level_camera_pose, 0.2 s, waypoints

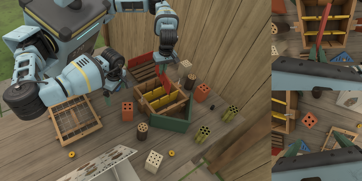R -75 652 508, 0 100 0, -48 0 -88, 110. L 160 673 685, 1 100 -5, -96 0 -27, 7. Base. Camera 1651, 2 77 63, 100 -2 0
R481663377500600500452500412110 L540668421501600495404500473007 B500500500

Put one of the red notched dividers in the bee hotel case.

L542669415503600494409500459000
